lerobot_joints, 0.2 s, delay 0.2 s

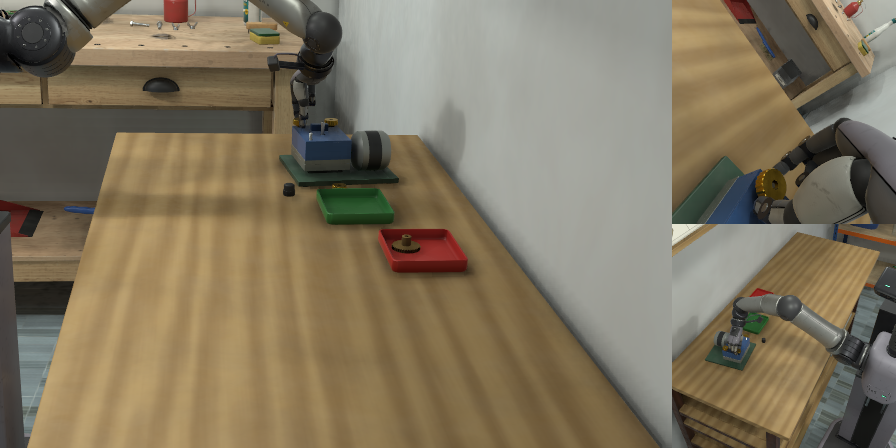R joints 154 43 -87 81 62 -78 -129, 194 -597 89, -1 0 -100, 98 22 -1, 10, tips 11 23 104, 13 55 104, 5 37 60, -8 34 53. Torso joints 714. Base. Camera -1633 -618 549, 94 -3 -34, -1 -100 4
{"j1.pos": 153.6, "j2.pos": 43.3, "j3.pos": -86.7, "j4.pos": 81.1, "j5.pos": 61.8, "j6.pos": -78.4, "j7.pos": -129.2, "grip.pos": 12, "thumb_x.pos": 10.9, "thumb_y.pos": 23.3, "thumb_z.pos": 103.9, "index_x.pos": 13.0, "index_y.pos": 55.1, "index_z.pos": 104.4, "middle_x.pos": 5.2, "middle_y.pos": 36.7, "middle_z.pos": 59.6, "ring_x.pos": -8.0, "ring_y.pos": 33.7, "ring_z.pos": 52.6, "t1.pos": 714.2, "forward.pos": 0.0, "left.pos": 0.0, "turn_left.pos": 0.0}

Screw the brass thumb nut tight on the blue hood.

{"j1.pos": 147.8, "j2.pos": 26.0, "j3.pos": -85.2, "j4.pos": 109.1, "j5.pos": 90.8, "j6.pos": -46.0, "j7.pos": -101.3, "grip.pos": 0, "thumb_x.pos": 14.8, "thumb_y.pos": 36.2, "thumb_z.pos": 101.0, "index_x.pos": 14.0, "index_y.pos": 46.4, "index_z.pos": 102.0, "middle_x.pos": 5.2, "middle_y.pos": 36.7, "middle_z.pos": 56.1, "ring_x.pos": -8.0, "ring_y.pos": 33.7, "ring_z.pos": 50.7, "t1.pos": 713.8, "forward.pos": 0.0, "left.pos": 0.1, "turn_left.pos": 0.0}
